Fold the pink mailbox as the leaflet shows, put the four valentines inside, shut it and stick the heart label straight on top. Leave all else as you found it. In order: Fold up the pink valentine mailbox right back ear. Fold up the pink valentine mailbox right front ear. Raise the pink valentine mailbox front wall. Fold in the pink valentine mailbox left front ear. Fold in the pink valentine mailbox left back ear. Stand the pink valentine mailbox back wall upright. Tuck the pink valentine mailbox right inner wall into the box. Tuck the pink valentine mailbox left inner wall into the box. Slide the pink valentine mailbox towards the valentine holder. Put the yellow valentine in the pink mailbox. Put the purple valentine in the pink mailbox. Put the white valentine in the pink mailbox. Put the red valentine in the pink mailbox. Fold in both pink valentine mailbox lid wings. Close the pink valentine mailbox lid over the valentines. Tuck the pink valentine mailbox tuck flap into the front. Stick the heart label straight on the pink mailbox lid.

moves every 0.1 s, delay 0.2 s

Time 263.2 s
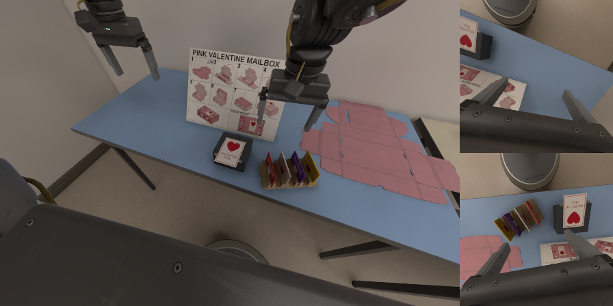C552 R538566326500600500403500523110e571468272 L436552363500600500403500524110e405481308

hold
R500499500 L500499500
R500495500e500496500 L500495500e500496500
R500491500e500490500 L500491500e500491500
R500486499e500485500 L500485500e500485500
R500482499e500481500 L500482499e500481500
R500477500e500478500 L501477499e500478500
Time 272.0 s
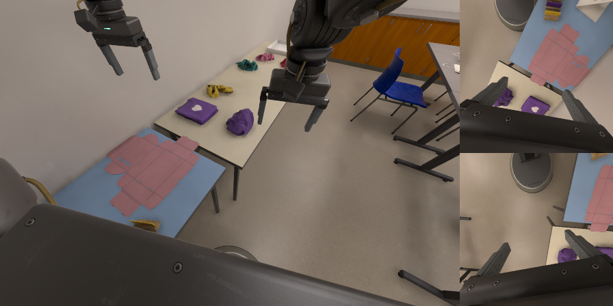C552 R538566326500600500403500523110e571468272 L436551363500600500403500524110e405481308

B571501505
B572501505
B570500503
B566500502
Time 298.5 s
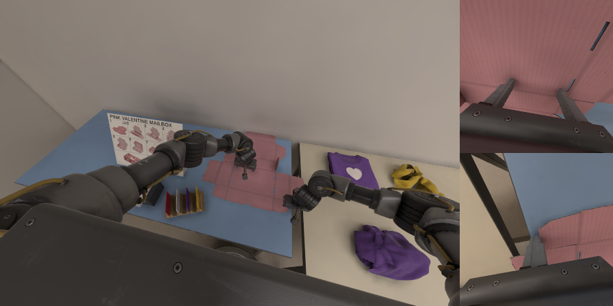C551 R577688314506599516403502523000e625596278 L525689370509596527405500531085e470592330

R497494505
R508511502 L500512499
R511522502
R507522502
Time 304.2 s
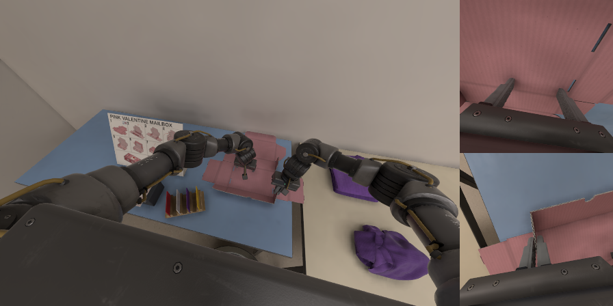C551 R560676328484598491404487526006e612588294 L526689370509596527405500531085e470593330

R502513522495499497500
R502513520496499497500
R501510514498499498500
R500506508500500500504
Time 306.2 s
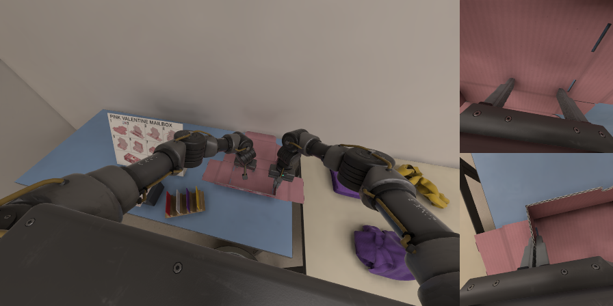C551 R561680337493598480403498526003e592585304 L526689370509596527405500531085e470593330

R500502502499500501527
hold
hold
hold
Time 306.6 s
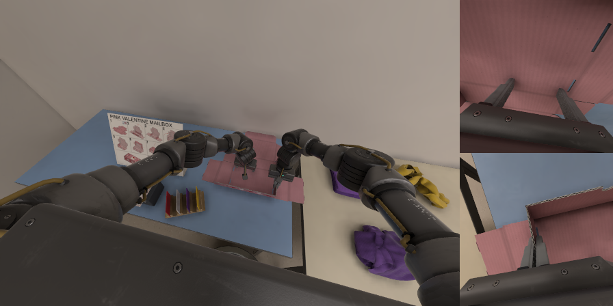C551 R562680337493598480403499526003e592585304 L526689370509596527405500531085e470593330

hold
hold
R501501502
R502488503503500506500
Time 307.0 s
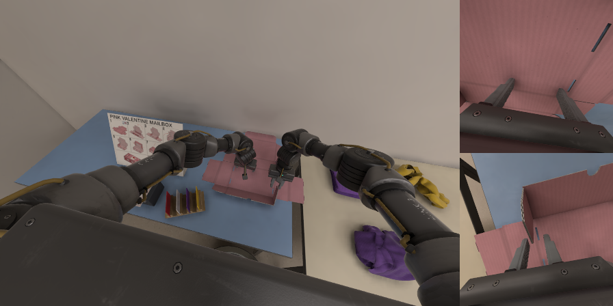C552 R561680336493598480403498526030e592585304 L526689370509596527405500531085e470593329

R503468505505500512500e547480491
R503462503506496512500e548470493
R498472498505489507500e528474497
R493485493505484502500e513485499
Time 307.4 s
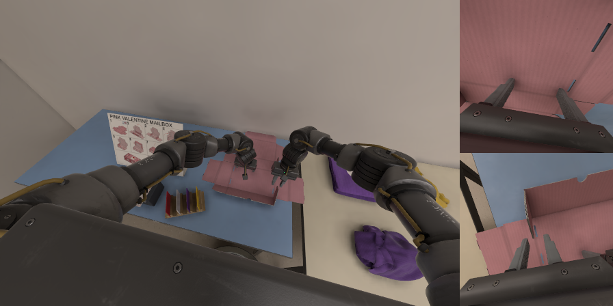C552 R562672337484597485404488525030e601582302 L526689370509596527405500531085e471592329

R490491492505481500500
R490495491505480499500
R489496491505480499500
R489497491505480499500
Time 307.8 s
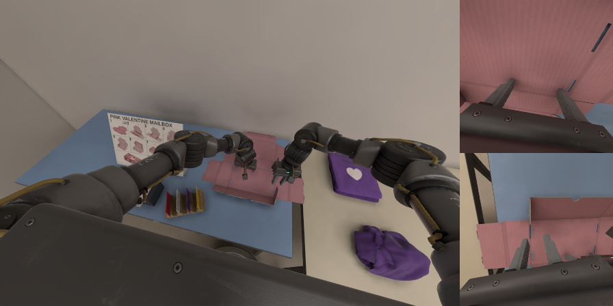C552 R559665334484598488401484502030e609575302 L526689370509596527405500531085e471593329

R489498492504480499540
R488500493504480499540
R488501494505480499540
R488503495505480500540
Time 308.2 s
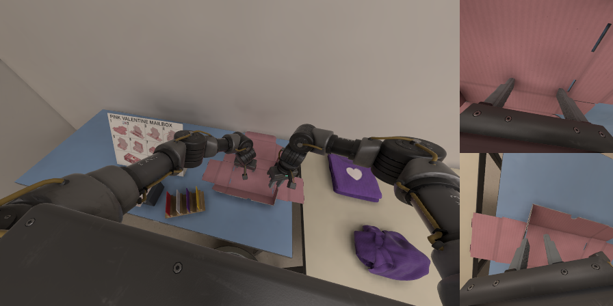C551 R554663330488599491405486473036e608573303 L526689370509596527405500531085e470593329

R489505496505480501527
R489507498505480502500e496500502
R489508498505480502500e496500502
R489510500505480502500e496502501
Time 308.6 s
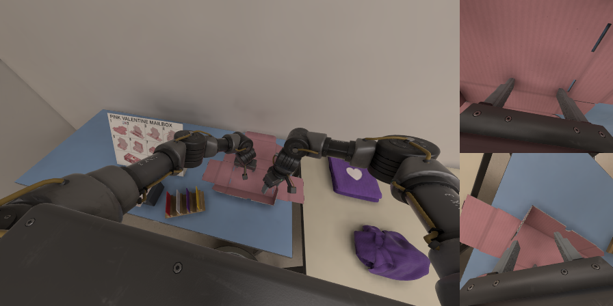C551 R549664327490599496416489447076e606573304 L526689370509596527405500531085e470593329

R489511500505480502500e496505500
R488512500505480503500e496505500
R488512500505480503500
R488513500505480502500
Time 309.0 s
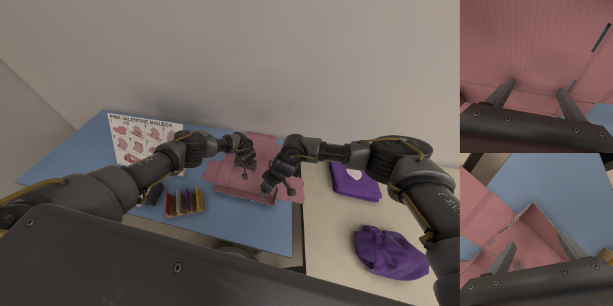C551 R545668326488599500434492425085e604574304 L526689370509596527405500531085e470593329

R488512500505480502500
R489512500505480502500
R489512500505480503500
R491510500504485502500
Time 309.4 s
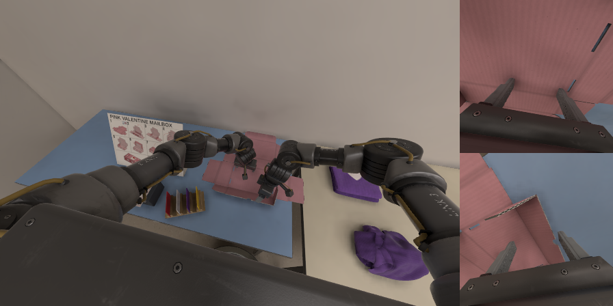C552 R539672325484599504458497409085e602576304 L526689370509596527405500531085e470593329

hold
hold
hold
hold
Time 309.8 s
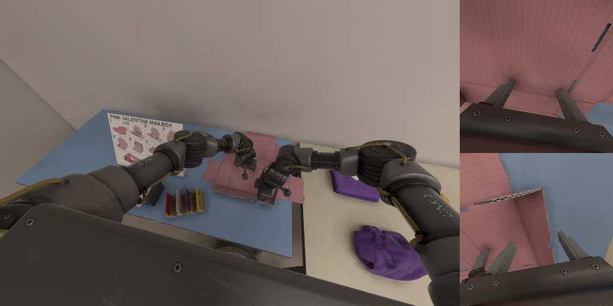C552 R536675325482598505474500403085e601578304 L526689370509596527405500531085e471593329

hold
hold
R501501502
R501500502
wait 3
R501510503
R502518504
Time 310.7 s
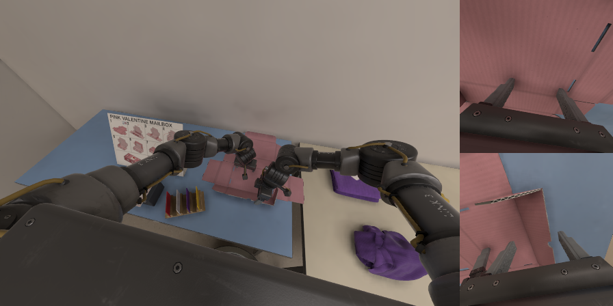C551 R537675325482598505474500403085e601578304 L526689370509596527405500531085e470593329

R502524503
R502521504
R503509511500500501500
R505495520501500503500e502492503
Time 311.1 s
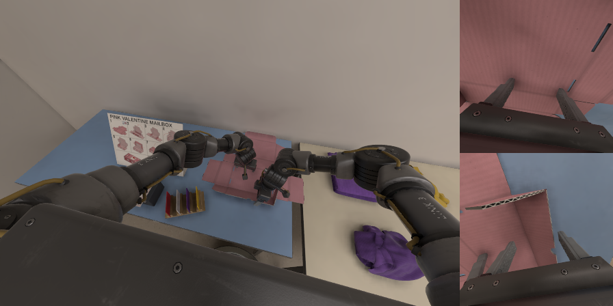C552 R537681325482598505474500403085e600582303 L526689370509596527405500531085e470593329

R507487526501500504500
R507488527502500505488
R506500525502500507500
R506513522502500508500
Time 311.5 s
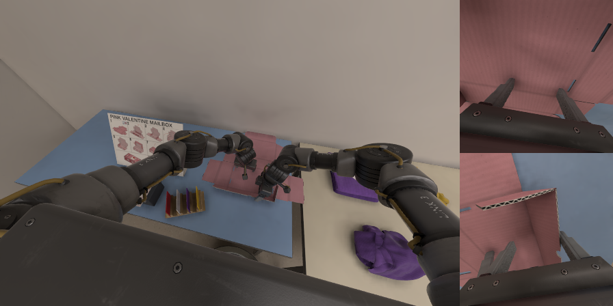C551 R539679332478597506474500403086e600580304 L526689370509596527405500531085e471593330

R505524517502500507500
R505528514502501505500
R503527509
R502522506501500501500
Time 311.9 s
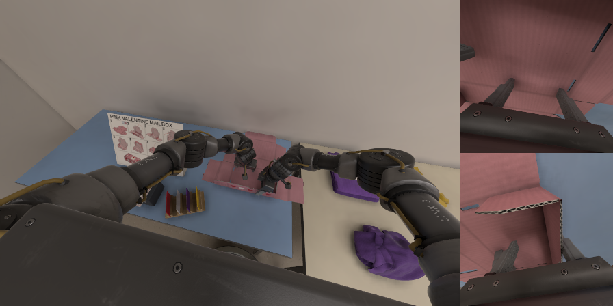C551 R540684338469595508475500403075e602583302 L526689370509596527405500531085e470593330

R500513504
hold
hold
hold
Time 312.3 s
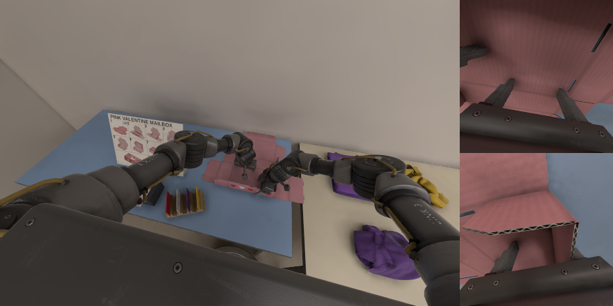C551 R541689341468594510474502403074e601588301 L526689371509596528405500531085e471593330

R500510503 L500507499
R500511502 L498500499
L491482497500499500500
R500511502497500501500 L483462497502499499500
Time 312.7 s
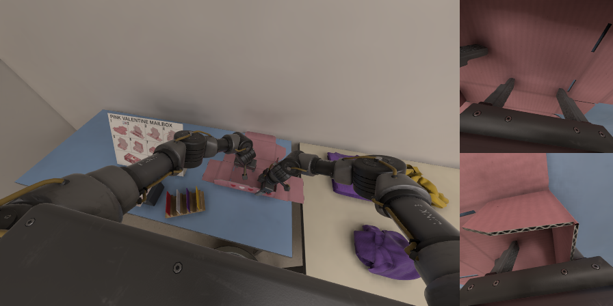C551 R540689340468594511474503403073e601588300 L525689370509596527405500531086e470593330

L476450496503499498500
L474453494503500498460e456479518
L471462488502502498460e455482514
L469474481500504497460
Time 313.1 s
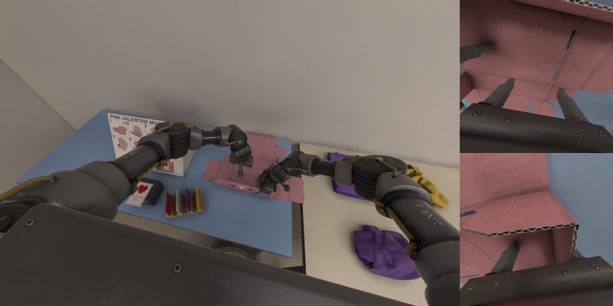C551 R541689340467594512474503403073e602588300 L518674368510595531404501530086e457589336

L464486472498506495460
L460494467497508494460
L459499463496510494460
L461500462497510494464e438502486
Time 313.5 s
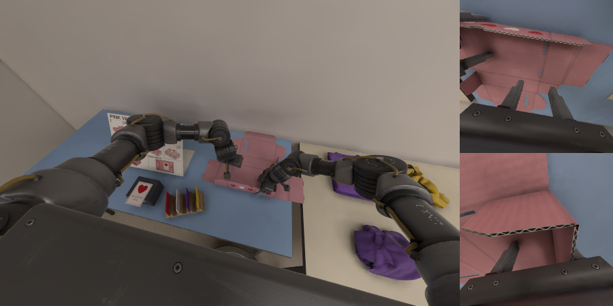C551 R540688340467594512474503403073e601588300 L505663358517594531407505535043e437584339

R500511502 L463503460498509494500e440503481
L466508460498508494500
L478523474495506496500
L491539491492505500500
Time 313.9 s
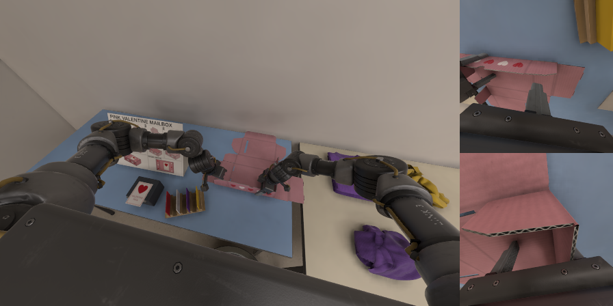C551 R540689340467594512474503403073e601588300 L490663342528593525413514547000e413585334

L500549503490503502500
L503548504490503503500
L501531503
L500513503
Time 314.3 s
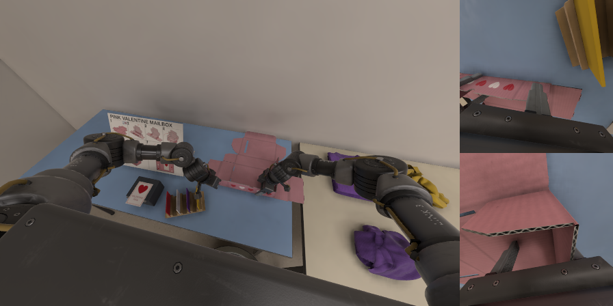C551 R540689340468594512474503404073e602588300 L486678337530594514416519550000e405592327

L499503502499500500500
hold
L501501503
hold
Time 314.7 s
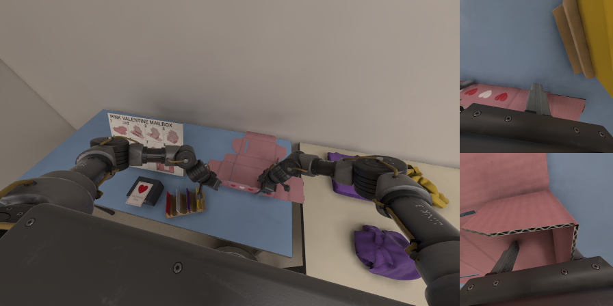C551 R541689340468594512474503404073e602588300 L486683337529595510416520551000e408595327

hold
hold
L501503504
L501503505
hold
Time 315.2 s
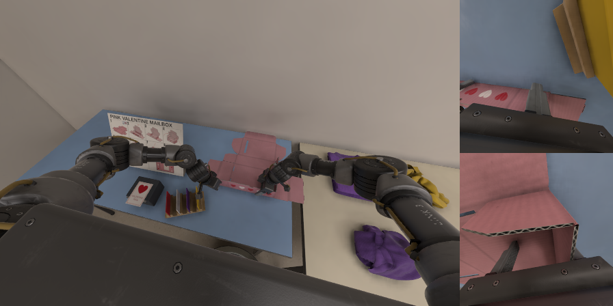C551 R540689340468594512474503404073e602588300 L486683337529595510416520551000e408595327

hold
hold
L503503519504495496500e495500498
L507504536508490492500e492503494
L516503543506488490500e501506497
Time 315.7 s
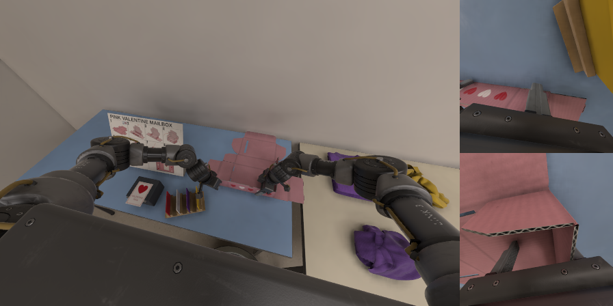C551 R540689340468594512474503404073e602588300 L486684338529595510416520551000e408595327

L527501539501488490500e515507502
L539500529494490492500
L545500515489492494500
L546501496485495498500
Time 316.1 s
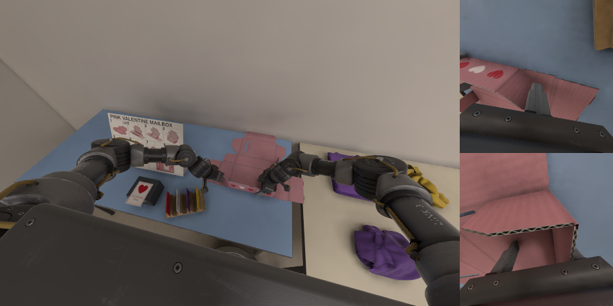C551 R541689340468594512474503404073e602588300 L493684351538590521413527540000e409597326

L541503481483497501500
L530502474486500502500
L518503475490501502500
L507503485
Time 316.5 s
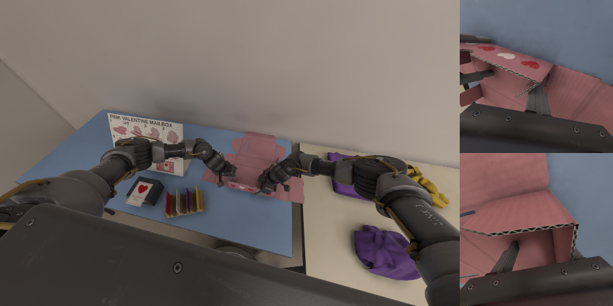C551 R540689340468594512474503404073e602588300 L509684351540591507411537527000e426599330

hold
hold
hold
L492498518505499499500e488494502
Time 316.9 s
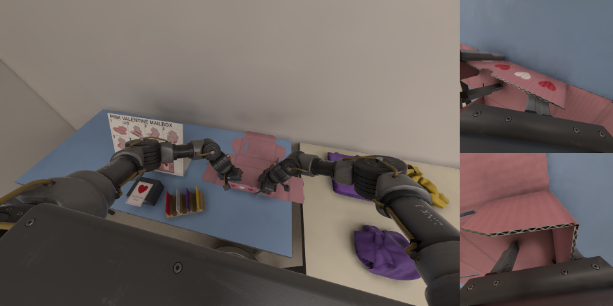C551 R540689340468594512474503404073e601588300 L514684343539592499411538524000e431601330

L482494532512498498500e475492501
L470492535517499498500e461491498
L465493529517501499500
L467495534514500501500
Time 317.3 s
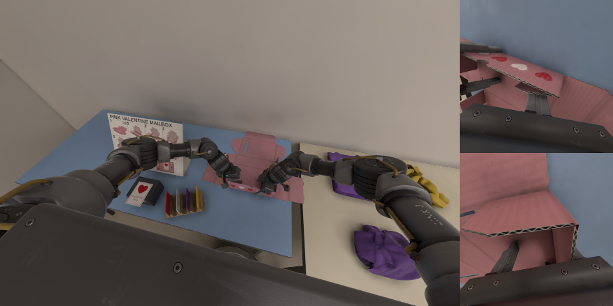C551 R540689340468594512474503404073e601588300 L510683349540592507411537526000e426599330

L475497544510498503500
L481500552507496504500
L483501555505495505500
L484502557505495505500
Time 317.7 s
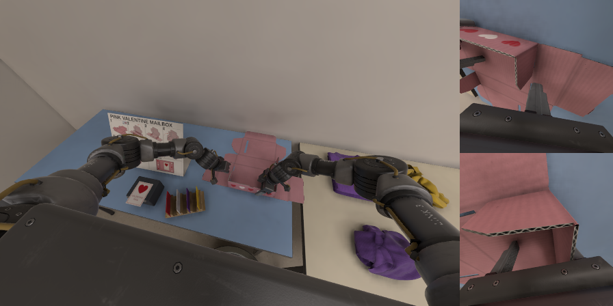C551 R541689340468594512474503404073e602588300 L499680362539589525410530532000e415596329

L485502555505495505500e518491510
L487507547505496507500e522493509
L491511537506496510500e527497508
L497520522505498513500
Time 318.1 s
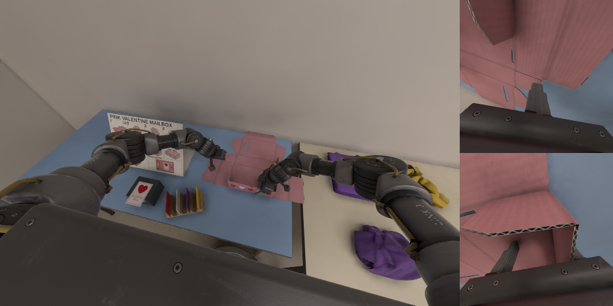C551 R540689340468594512474503404073e602588300 L492680383531589534407522528000e420593332

L501525510505499515500
L502524503503500512500
L501518501
hold
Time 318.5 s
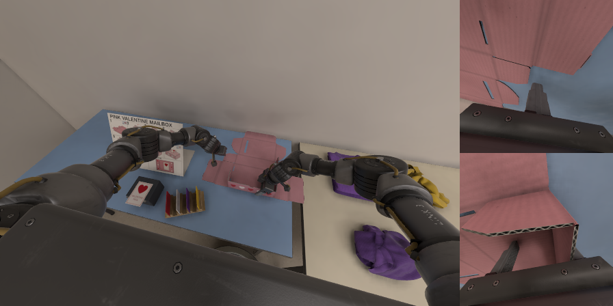C551 R540688340468594512474503404073e602588300 L489685393516590541404505526000e432593334

L500505501
hold
hold
L506504500
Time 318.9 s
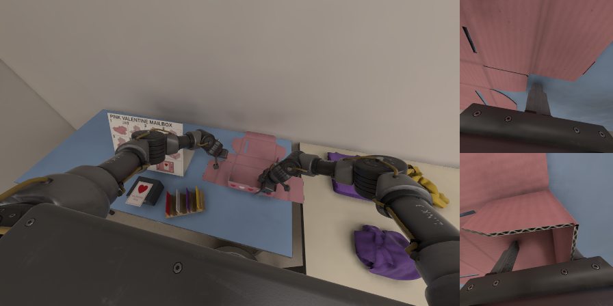C551 R541689340468594512474503404073e602588300 L490689393511590543404500526000e436595334

L511505499
L513505498
L512504499
L510501500
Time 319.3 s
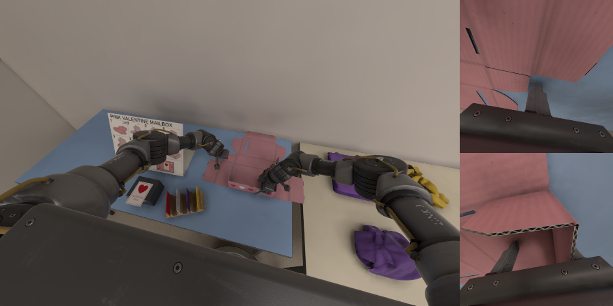C551 R541689340468594512474503404073e602588300 L491689393511590543403499526000e438595334

L507497502
L507491501
L509486501
L512482500
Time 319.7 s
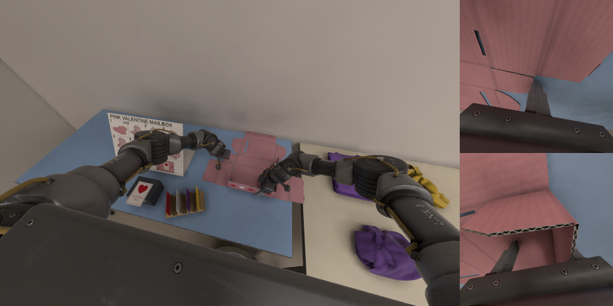C551 R541688340468594512474503404073e602588300 L492688392510590543403499526000e439595334

L513482500e499489506
L505496502
L494514505
L490524506
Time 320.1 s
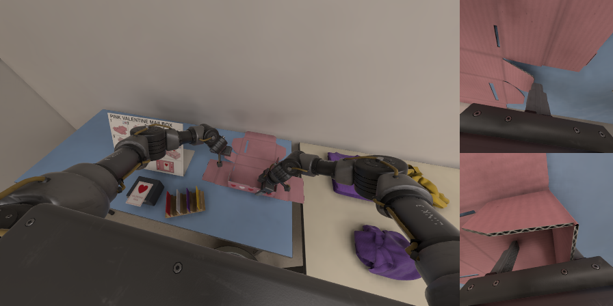C551 R541689340468594512474503403073e602588300 L495680391510590543403499526000e437592336

L494523505
L502516502
L509507499499500498500
L513494499498500493500
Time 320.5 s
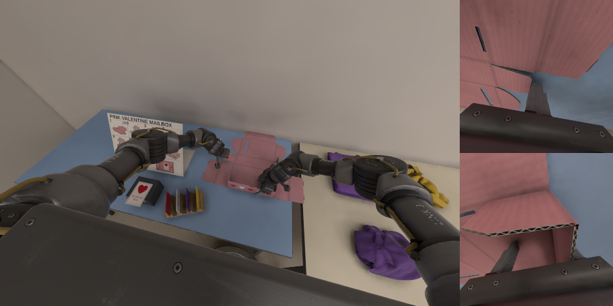C551 R540688340468594512474503403073e602588300 L492687392511590543404500526000e437594334

R500511502 L517485498496500486500
R500511502 L523480496496501484500
L528480495496501486500e490494502
L535481495496501489500e501494503
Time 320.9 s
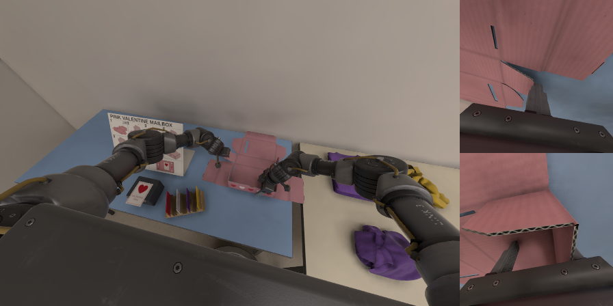C551 R541689340468594512474503404073e602588300 L495684392521589540404511525000e435595334

L541485495497501490500e511497503
L541492496498500493500
L540500494498500494500
L539512492498500495500
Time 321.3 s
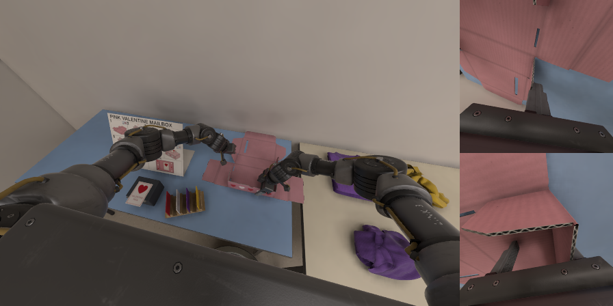C551 R540689340467594512474503404073e601588300 L507676389534587537407525525000e432593335

L536521493498500495500
R500511502 L528526495
L519526497
R500511502 L511518500
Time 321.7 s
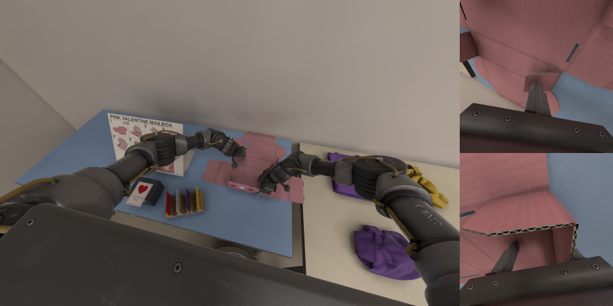C551 R540689340468594512474503404073e601588300 L522681385539585535409532524000e444597333

hold
hold
hold
hold
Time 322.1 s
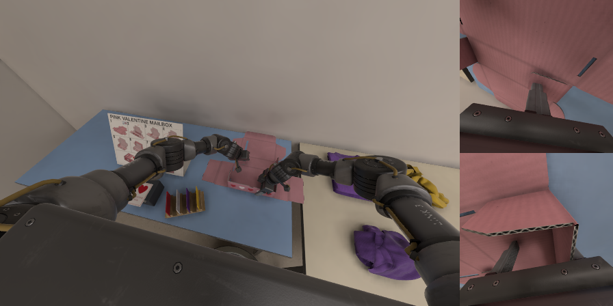C551 R540689340468594512474503404073e601588300 L526686384540585535409533524000e451600330

L500503502
L499504502
hold
hold
L500503503
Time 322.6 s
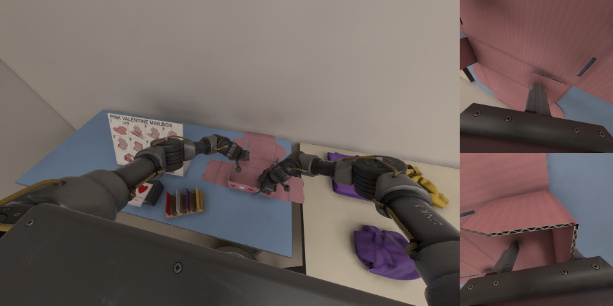C551 R540689340468594512474503404073e601588300 L526686384540585535409533524000e451600330

hold
hold
hold
L494487502501500504500
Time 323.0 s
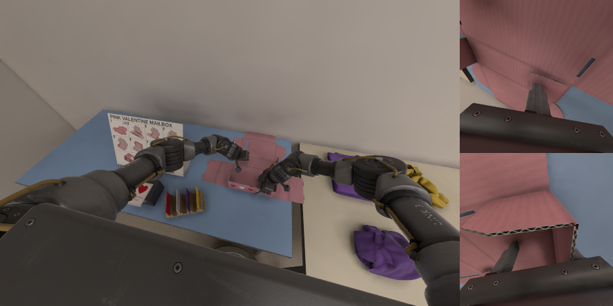C551 R540689340468594512474503404073e601588300 L525686384540585535409533524000e451600330

L487472501502501507500e480481514
L484464501503505508500
R500511502 L486469500502509509500
L489472501503513509500
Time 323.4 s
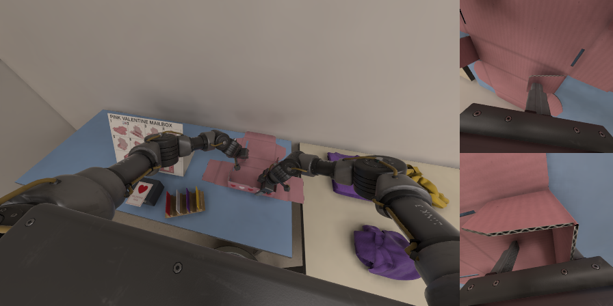C551 R540689340468594512474503404073e601588300 L522679384535586537407527526000e447597332

L492477501503517509540
L493487502503518509540
L495495503503519509540
L497502503503518509540
